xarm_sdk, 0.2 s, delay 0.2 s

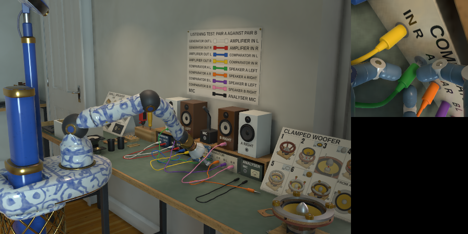R 730 -141 29, 76 0 -65, 33 -87 38, 22, tips 0 -20 132, 15 9 131, -17 10 132. Base. Camera -592 -1452 642, 63 75 -20, 77 -64 0
arm.set_servo_cartesian([729.6, -140.6, 29.2, 150.0, -41.1, 41.4])
arm.set_gripper_position(132)
arm.move_thumb(0.0, -19.7, 132.3)
arm.move_index(15.3, 9.1, 131.3)
arm.move_middle(-16.7, 10.3, 132.4)
base.move(0.0, 0.0, 0.0)

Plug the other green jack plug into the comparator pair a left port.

arm.set_servo_cartesian([717.7, -140.0, 30.1, 143.3, -46.5, 46.4])
arm.set_gripper_position(138)
arm.move_index(16.5, 9.6, 132.7)
arm.move_middle(-16.8, 10.3, 132.3)
